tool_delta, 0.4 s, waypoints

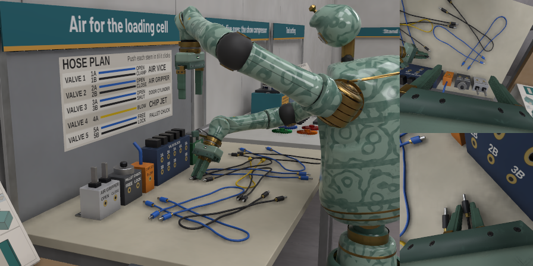R -13 516 1755, -42 82 -39, -68 0 74, 19. L -28 171 1461, 0 100 0, -40 0 -92, 110. Base. Camera 532, 0 20 98, 100 0 0

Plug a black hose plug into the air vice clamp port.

R503500497500500500495 L500500500 B500500500
